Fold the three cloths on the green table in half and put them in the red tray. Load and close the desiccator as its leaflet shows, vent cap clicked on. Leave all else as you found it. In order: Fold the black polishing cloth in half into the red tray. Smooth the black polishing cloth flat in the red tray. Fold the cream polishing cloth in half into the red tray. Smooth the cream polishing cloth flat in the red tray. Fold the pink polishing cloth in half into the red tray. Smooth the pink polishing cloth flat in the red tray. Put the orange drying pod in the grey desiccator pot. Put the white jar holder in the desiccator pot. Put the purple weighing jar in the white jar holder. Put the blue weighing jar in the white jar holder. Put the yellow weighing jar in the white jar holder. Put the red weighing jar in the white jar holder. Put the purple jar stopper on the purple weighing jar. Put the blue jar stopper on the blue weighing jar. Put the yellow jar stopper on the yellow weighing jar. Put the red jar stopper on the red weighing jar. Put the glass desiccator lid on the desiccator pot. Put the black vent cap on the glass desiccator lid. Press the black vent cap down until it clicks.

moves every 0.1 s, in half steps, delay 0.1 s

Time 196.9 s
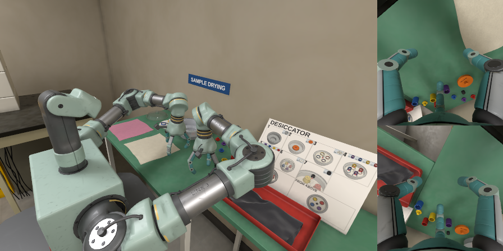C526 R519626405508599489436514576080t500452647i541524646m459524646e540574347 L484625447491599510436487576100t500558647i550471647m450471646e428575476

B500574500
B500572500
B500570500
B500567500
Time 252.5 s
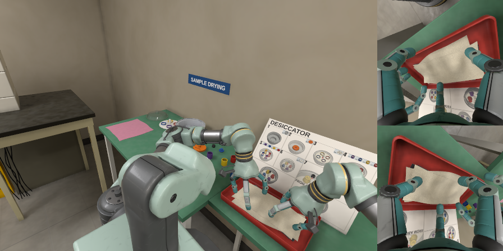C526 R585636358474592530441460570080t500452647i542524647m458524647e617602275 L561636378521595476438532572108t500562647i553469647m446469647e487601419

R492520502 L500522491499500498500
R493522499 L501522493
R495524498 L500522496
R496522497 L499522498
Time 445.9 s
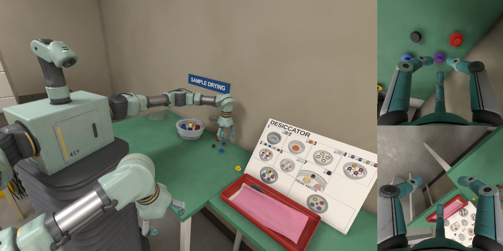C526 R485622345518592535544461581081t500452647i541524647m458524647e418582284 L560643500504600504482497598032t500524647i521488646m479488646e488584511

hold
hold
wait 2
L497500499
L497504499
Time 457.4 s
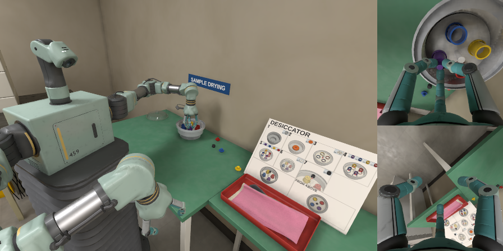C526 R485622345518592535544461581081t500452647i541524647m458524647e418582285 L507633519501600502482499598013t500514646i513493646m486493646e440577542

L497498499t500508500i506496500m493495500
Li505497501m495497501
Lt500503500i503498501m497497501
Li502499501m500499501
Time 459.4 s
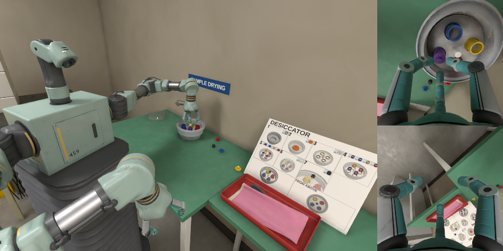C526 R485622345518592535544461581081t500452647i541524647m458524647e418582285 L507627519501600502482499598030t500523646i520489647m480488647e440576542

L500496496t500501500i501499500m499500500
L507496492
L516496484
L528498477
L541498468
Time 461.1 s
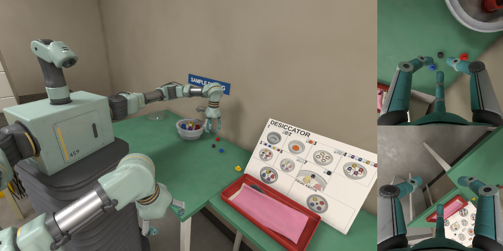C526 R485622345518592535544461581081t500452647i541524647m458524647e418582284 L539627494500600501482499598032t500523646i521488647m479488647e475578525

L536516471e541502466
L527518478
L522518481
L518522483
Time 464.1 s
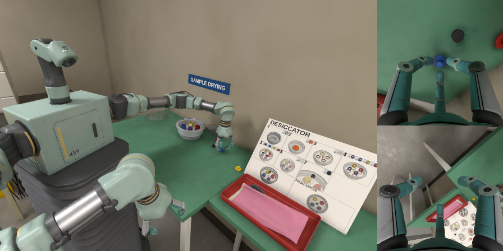C526 R485622345518592535544461581081t500452647i541524647m458524647e418582284 L555649481500600500482500598032t500523646i521488647m479488647e489587509

hold
hold
Lt500496501i496503500m505503500
hold
Lt500495500i496503500m505503500
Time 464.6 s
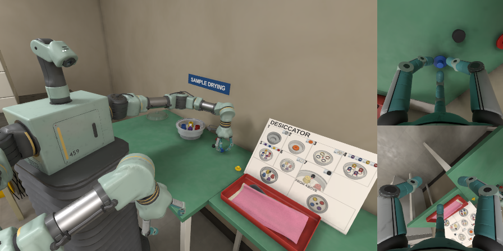C526 R485622345518592535544461581081t500452647i541524647m458524647e418582284 L555650480500600500482500598028t500522647i519489647m481489647e489587509

Lt500494500i495503500m506503500
Lt500494500i495503500m505503500
Lt500494500i495503500m505503500
Lt500499499i499500499m506503499
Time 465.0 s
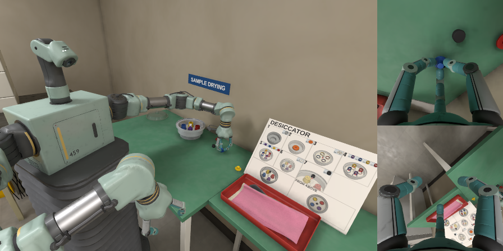C526 R485622345518592535544461581081t500452647i541524647m458524647e418582284 L555650480500600500482500598016t500516647i515492647m486492648e489587509

Lt500496498i495503497m505503497
Lt500493496i491505495m509505494
L497498499t500492497i491506496m508505495
Li493505497m505503497
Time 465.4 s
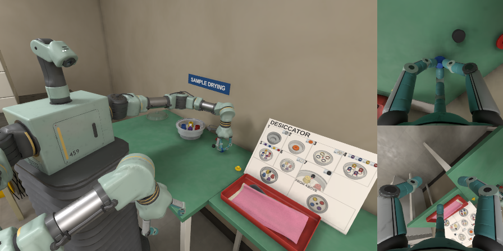C526 R485622345518592535544461581081t500452647i541524647m458524647e418582284 L555650481500600500482500598010t500513646i512492646m491494646e489587509

Li493505497m506504498
Lm506504497
hold
Li493506496
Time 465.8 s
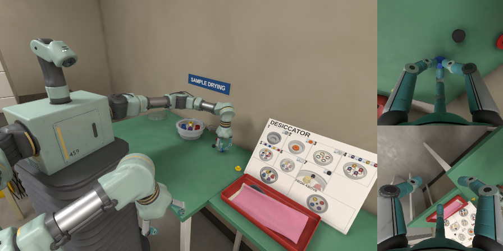C526 R485622345518592535544461581081t500452647i541524647m458524647e418582284 L555650481500600500482500598009t500513646i512493646m491494646e489587509

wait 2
L496494500
L496490500
L497482499
L497474499
L497464499
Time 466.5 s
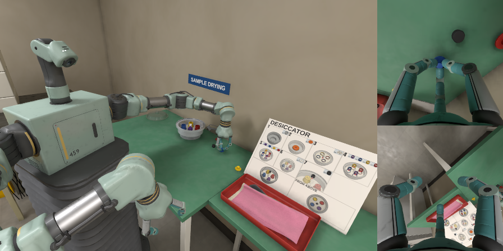C526 R485622345518592535544461581081t500452647i541524647m458524647e418582284 L554649481500600500482500598009t500513646i512493646m491494646e489587509

L496458500
L497454499
L497454499
L497454499
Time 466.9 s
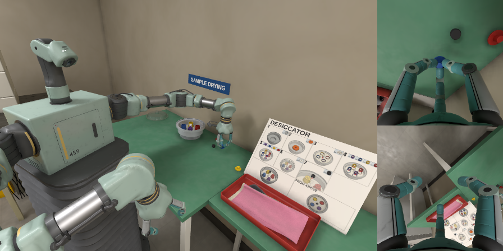C526 R485622345518592535544461581081t500452647i541524647m458524647e418582284 L554643481500600500482500598009t500513646i512493646m491494646e489584509

L497454499
L496454500
L496452500
L495454503
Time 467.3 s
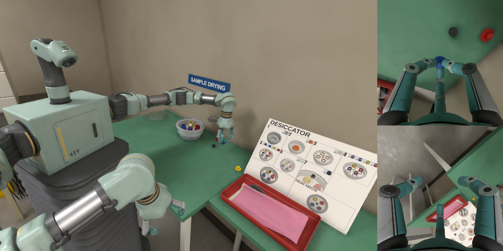C526 R485622345518592535544461581081t500452647i541524647m458524647e418582284 L555635480500600500482500598009t500513646i512493646m491494646e490581509

L491454505
L482458512
L469462522t500493497i493507496m505503498
L455474534
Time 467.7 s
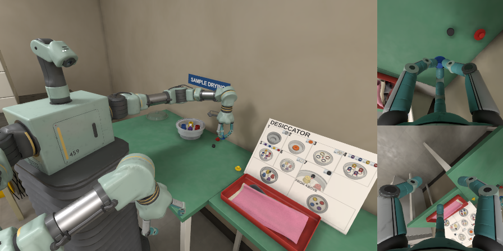C526 R485622345518592535544461581081t500452647i541524647m458524647e418582284 L554627482500600500482500598009t500513646i512493646m491494646e489578510

L447484541498500501500
L441492547
L440496548m506503497
L440496548
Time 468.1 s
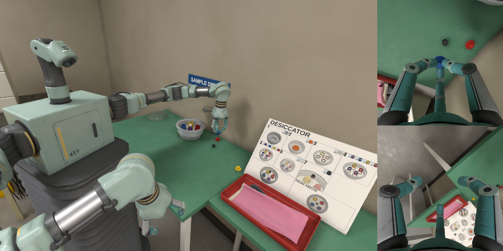C526 R485622345518592535544461581081t500452647i541524647m458524647e418582284 L545624489500600500482500598009t500513647i512493646m491494646e482577518

L441496547t500492496i492507495
L441496547501500502500m506504496
L440496548i491507495
L440496548
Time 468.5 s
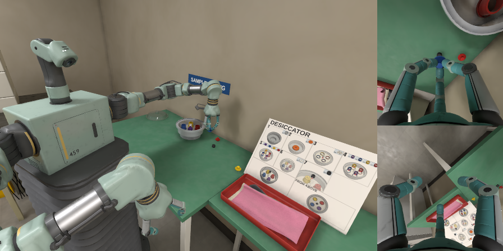C526 R485622345518592535544461581081t500452647i541524647m458524647e418582284 L535624497500600500482500598009t500513646i512493646m491494646e472577527

L440496548
L441496547t500492496e447502532
L440496548i491508494e446504530
L440496548499500503500t500491496i490508494m507505496e447508528
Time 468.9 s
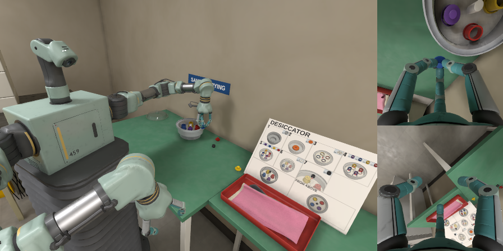C526 R485622345518592535544461581081t500452647i541524647m458524647e418582284 L525624506500600500482500598009t500513646i512493646m491494646e461576534

L440496548
L442496548
L441498549
L440496548
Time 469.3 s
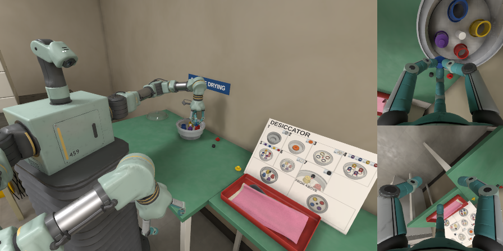C526 R485622345518592535544461581081t500452647i541524647m458524647e418582284 L515624515499600499482500598009t500513646i512493646m491495646e450577539

L440496548
L441496547
L443498546
L449500540501500502500e450500509
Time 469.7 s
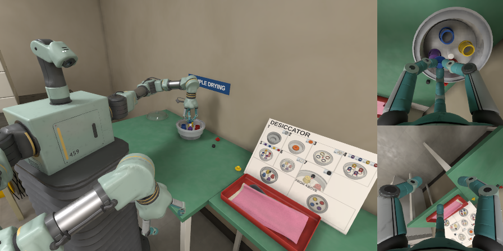C526 R485622345518592535544461581081t500452647i541524647m458524647e418582285 L505624524498600500482500598009t500513646i512493646m491495646e439576542

L459504532e464504506
L472508520
L484512512
L493512504
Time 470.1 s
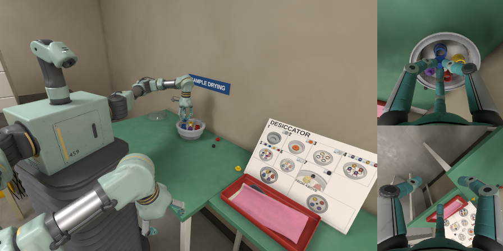C526 R485622345518592535544461581081t500452647i541524647m458524647e418582285 L498625531498600500482500598009t500513646i512493646m491495646e430577544

L496510500
L497506499
hold
L497500499
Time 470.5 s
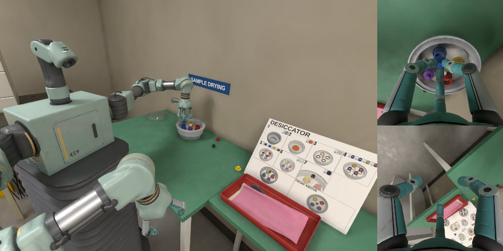C526 R485622345518592535544461581081t500452647i541524647m458524647e418582285 L497628531497600500482500598009t500513646i512493646m491495646e430578544

L497498499
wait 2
L497498499
L497500499
L497502499t500490495i490509494m507504497
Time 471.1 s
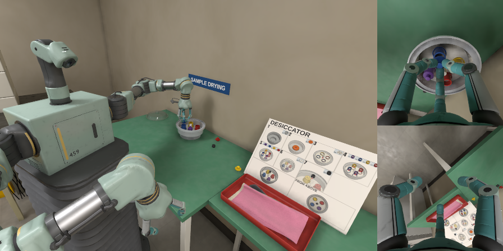C526 R485622345518592535544461581081t500452647i541524647m458524647e418582285 L497628531498600500482500598009t500513646i512493646m491495646e429578544

L497504499
L497506499502500499500
L497506499
L497506499
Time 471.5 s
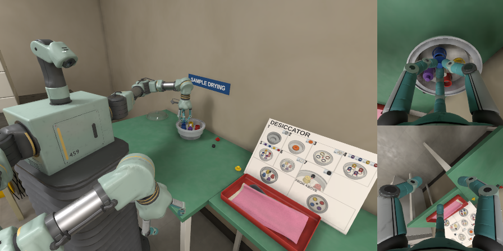C526 R485622345518592535544461581081t500452647i541524647m458524647e418582285 L497629531498600500482499598009t500513646i512493646m491494646e429578544

L496504497
L496504497
L498504497
L499504498502500499500
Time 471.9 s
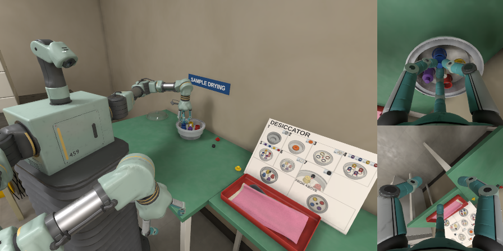C526 R485622345518592535544461581081t500452647i541524647m458524647e418582285 L497631531498600501482499598009t500513646i512493646m491494646e429579544

L499502498
L497500499
hold
hold
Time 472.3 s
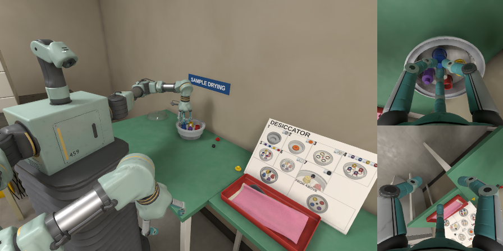C526 R485622345518592535544461581081t500452647i541524647m458524647e418582285 L497632531498600501482498598009t500513646i512493646m491494646e429579544

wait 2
L497498499
L497500499
L497502499
hold
L497502499
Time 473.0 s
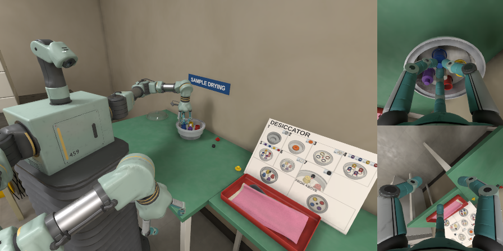C526 R485622345518592535544461581081t500452647i541524647m458524647e418582285 L497632531498600501482498598009t500513646i512493646m491494646e429579544

L497502499
L496502500
L496502500
L496504500
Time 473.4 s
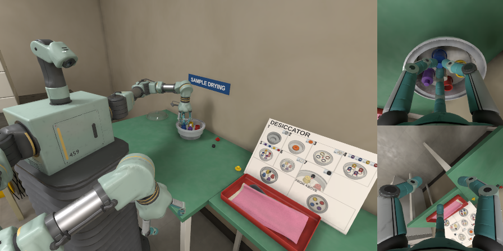C526 R485622345518592535544461581081t500452647i541524647m458524647e418582285 L497633531498600501482498598009t500513646i512493646m491494646e429579544

L497496499i489508494m506505497
hold
hold
hold
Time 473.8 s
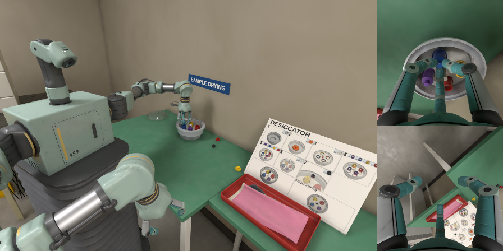C526 R485622345518592535544461581081t500452647i541524647m458524647e418582285 L497633531498600501482498598009t500513646i512493646m491495647e429579544

L497498499
hold
Li490508494
Lt500496498i496504498m503502499
Lt500501500i501500500m499500500
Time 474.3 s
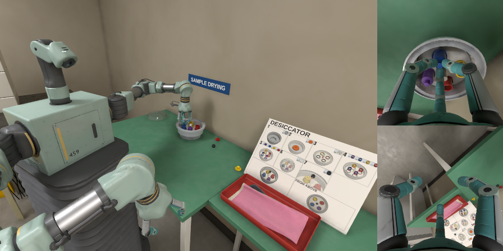C526 R485622345518592535544461581081t500452647i541524647m458524647e418582285 L497633531498600501482498598009t500513646i512493646m491495647e429579544

Lt500502500i502499500m498499500
Lt500503500i502498500m497498500
Lt500503500i503498500m496498500
Lt500509500i509495500m489493500
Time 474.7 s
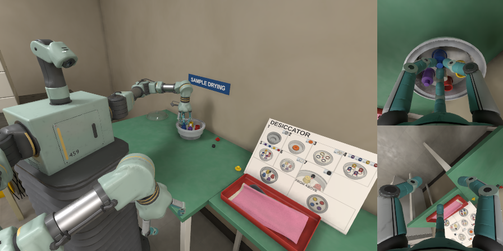C526 R485622345518592535544461581081t500452647i541524647m458524647e418582285 L497633531498600501482498598013t500516647i514492647m489494646e429579544

Li510495500m487493500
Li510495500m488493500
Li502499500m496498500
Lm501500500
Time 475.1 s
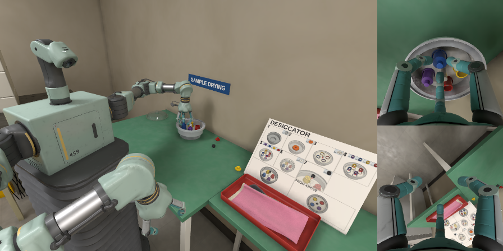C526 R485622345518592535544461581081t500452647i541524647m458524647e418582285 L497633531498600501482498598035t500524647i523487646m477487646e429579544

Li497501500
Li498501500
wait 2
L497494499
L497492499
L497488499
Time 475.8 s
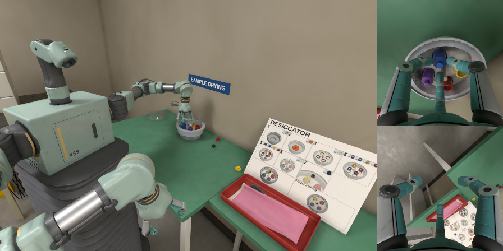C526 R485622345518592535544461581081t500452647i541524647m458524647e418582285 L497633531498600501482498598032t500524647i521488646m479487646e429579544

L497484499
L496478497
L496472497
L498470497
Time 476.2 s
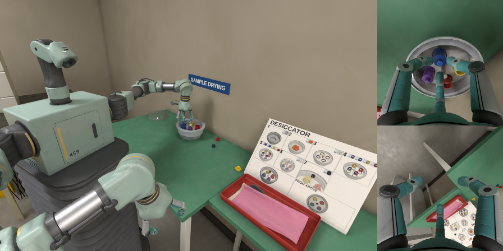C526 R485622345518592535544461581081t500452647i541524647m458524647e418582285 L497630531498600501482498598032t500524647i521488646m479487646e429578544

L503470494500502500500
L514474481500506500500
L526478465500512500500
L540486448500516500500
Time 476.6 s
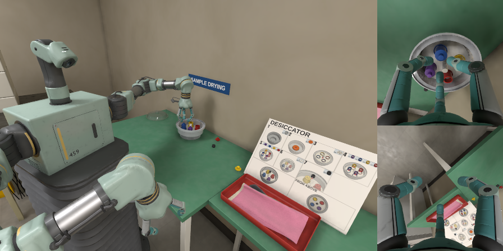C526 R485622345518592535544461581081t500452647i541524647m458524647e418582285 L499626529498600501484498599032t500524647i521488646m479488646e430576544

L547492437500518500500
L551498431500520500500
L552500430497522499500
L552500430497522499500
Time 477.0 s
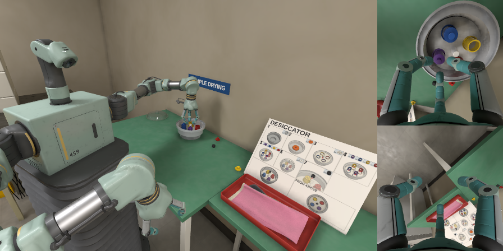C526 R485622345518592535544461581081t500452647i541524647m458524647e418582285 L507625518498600502495498600032t500524647i521488646m479488646e441575542

L553500431499522498500
L551500431500520500500
L551500432500520500500
L552500430499520498500
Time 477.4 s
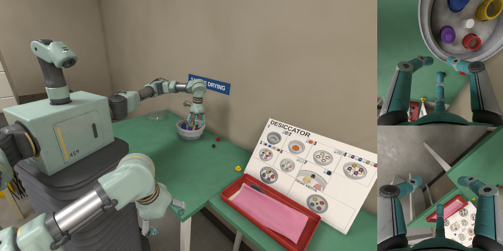C526 R485622345518592535544461581081t500452647i541524647m458524647e418582285 L517626506498600501508499600032t500524647i521488646m479487646e454576537

L553500431499522498500
L553500431499522498500
L553498431499522498500
L552498430499520498500
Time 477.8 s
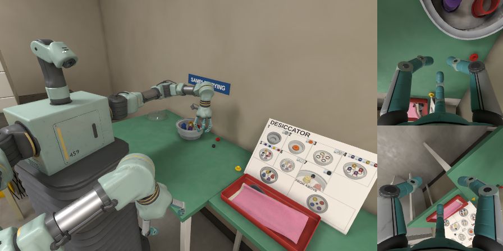C526 R485622345518592535544461581081t500452647i541524647m458524647e418582285 L527626493498600501522500598032t500524647i521488646m479487646e466577531

Re505500502 L552498430499520498500e569502448
L551500431500522500500
L552498430499522498500
L551500431500522500500
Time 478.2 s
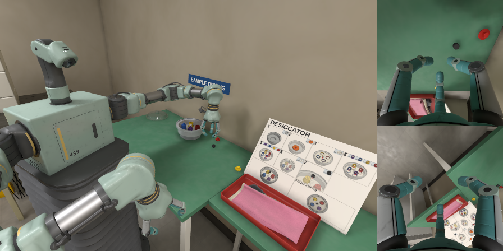C526 R485622345518592535544461581081t500452647i541524647m458524647e418582285 L536627481499600501534500594032t500524647i521488646m479487646e478578522

L553500431499520498500
L553500431499520498500
L553500431499520498500
L551500431501522497500
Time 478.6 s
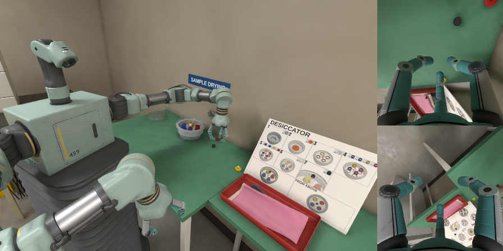C526 R485622345518592535544461581081t500452647i541524647m458524647e418582284 L546627468499600500546500589032t500524647i521488646m479487646e489578510

L551498431501522497500
L551500431499522498500
L551502432500520500500
L545508441500516500500
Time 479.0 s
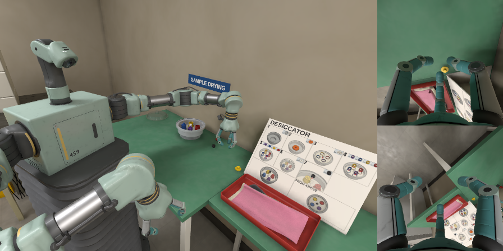C526 R485622345518592535544461581081t500452647i541524647m458524647e418582284 L556628456499600500558500582032t500524647i521488646m479487646e497578498

L538514449499512498500
L526520465499508498500
L519522473
L513524479
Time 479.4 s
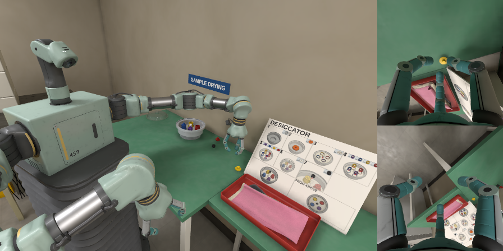C526 R485622345518592535544461581081t500452647i541524647m458524647e418582284 L563631447499600500564501577032t500524647i521488646m479487646e503578485

L512526480
L512528480
L513526482
L513528482
